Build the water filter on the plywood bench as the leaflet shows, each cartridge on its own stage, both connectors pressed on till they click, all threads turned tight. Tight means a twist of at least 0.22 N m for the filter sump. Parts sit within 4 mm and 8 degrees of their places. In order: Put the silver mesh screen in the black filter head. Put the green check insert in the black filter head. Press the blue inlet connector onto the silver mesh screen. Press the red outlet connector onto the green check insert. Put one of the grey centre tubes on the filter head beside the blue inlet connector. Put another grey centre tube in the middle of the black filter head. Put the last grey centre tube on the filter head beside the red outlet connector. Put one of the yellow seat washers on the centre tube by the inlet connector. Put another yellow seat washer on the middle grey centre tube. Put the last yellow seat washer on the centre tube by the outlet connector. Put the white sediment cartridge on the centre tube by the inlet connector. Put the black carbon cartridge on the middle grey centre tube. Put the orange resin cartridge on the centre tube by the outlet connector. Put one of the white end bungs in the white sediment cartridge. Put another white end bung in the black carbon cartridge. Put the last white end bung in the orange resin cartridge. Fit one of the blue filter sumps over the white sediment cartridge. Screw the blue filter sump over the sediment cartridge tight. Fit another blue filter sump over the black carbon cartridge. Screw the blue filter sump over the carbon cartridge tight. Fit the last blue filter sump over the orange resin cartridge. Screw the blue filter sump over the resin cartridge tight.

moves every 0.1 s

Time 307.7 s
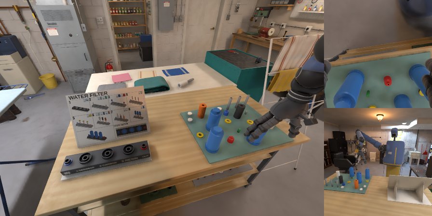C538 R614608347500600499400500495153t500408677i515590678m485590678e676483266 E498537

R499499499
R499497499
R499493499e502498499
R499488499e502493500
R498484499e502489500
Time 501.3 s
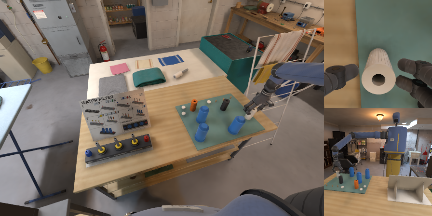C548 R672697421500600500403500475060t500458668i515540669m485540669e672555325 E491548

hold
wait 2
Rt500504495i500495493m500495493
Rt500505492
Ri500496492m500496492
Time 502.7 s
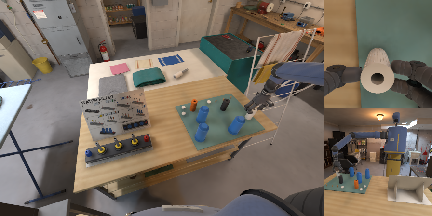C548 R672697421500600500403500475040t500465659i515527661m485528661e672555325 E491548

Rt500502499i500498498m500498498
Rt500505498i500498498m500497498
Rm500497499
hold
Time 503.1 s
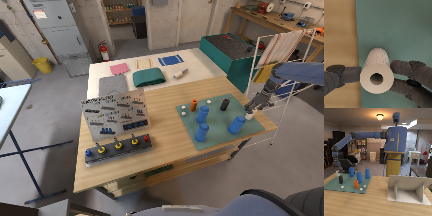C548 R672697421500600500403500475039t500466658i515527660m485527659e672555325 E491548

hold
R499490499t500504499
R498481499
R496471498
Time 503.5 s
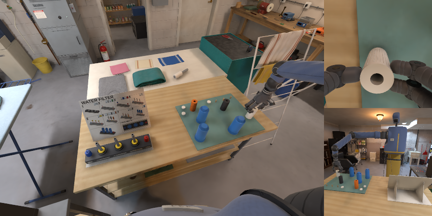C548 R672694421500600500403500475039t500466658i515527660m485527660e673554324 E491548

R492463496e503486496
R481455494
R470451492
R459456488
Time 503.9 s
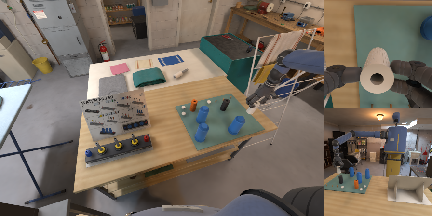C548 R664676419500600501403500475039t500466658i515527660m485527660e677547318 E491548

R449463486
R442471485e497491504
R440478485e495493508
R437484484e493495511
